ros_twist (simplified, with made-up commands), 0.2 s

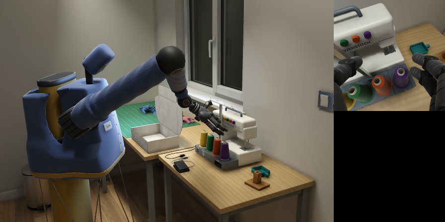R 727 196 246, 71 32 -62, 26 -95 -19, 97, tips 0 -65 177, 15 54 178, -15 54 178. Camera 834 -1647 858, -21 94 -27, 98 21 -4

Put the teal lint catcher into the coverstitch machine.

twist: {linear: {x: 0.136, y: -0.100, z: -0.106}, angular: {x: 0.04, y: 0.59, z: -0.42}}
gripper: {position: 0.078}
thumb: {thumb_x: 0.000, thumb_y: 0.027, thumb_z: 0.000}
index: {index_x: 0.000, index_y: -0.036, index_z: -0.035}
middle: {middle_x: 0.000, middle_y: -0.034, middle_z: -0.040}
